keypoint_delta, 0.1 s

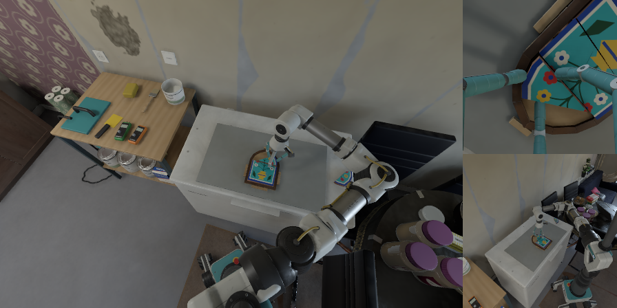R 209 887 440, 0 100 -4, -100 0 0, 41, tips 0 -25 199, 25 14 200, -24 14 200. Base. Camera 931, 0 88 47, 100 0 0

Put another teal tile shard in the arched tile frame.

R498504514488497473518498473t500505499i494497499m507496499 B500500500
